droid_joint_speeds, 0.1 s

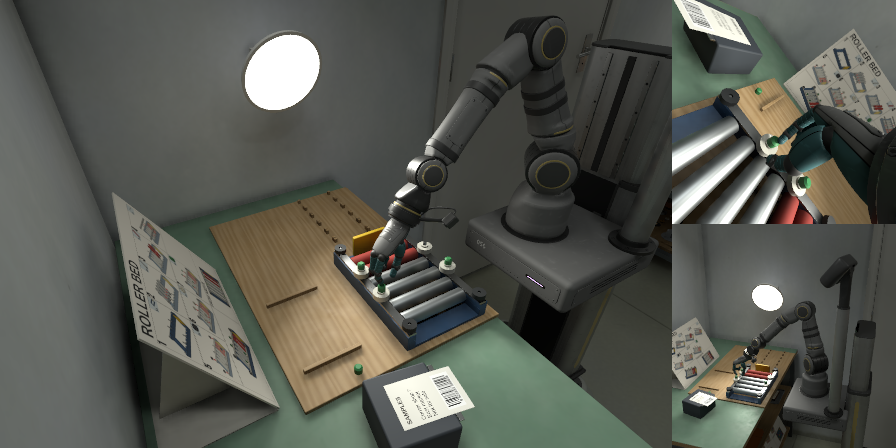R joints 47 14 43 127 15 7 -33, 477 -9 97, 1 0 -100, 99 16 1, 11, tips 13 22 104, 13 55 105, 6 37 62. Torso joints 476. Base. Camera 849 507 647, -38 -74 -55, -88 48 -4

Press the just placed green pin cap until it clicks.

[0.02, -0.19, 0.07, -0.24, 0.01, 0.46, 0.00, 0.81, -0.002, -0.018, 0.000, 0.001, 0.028, 0.001, 0.000, 0.000, 0.000, 0.000, 0.000, 0.000, 0.00]
